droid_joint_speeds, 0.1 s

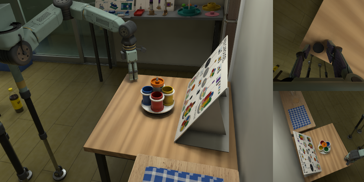R joints -72 105 103 101 77 75 -45, 695 202 32, 0 0 -100, 34 -94 0, 52. Torso joints 618. Camera 822 -896 662, -8 83 -56, 100 5 -7

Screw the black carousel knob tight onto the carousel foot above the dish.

[0.00, 0.00, 0.00, 0.00, 0.00, 0.00, 0.00, 0.82, 0.000]
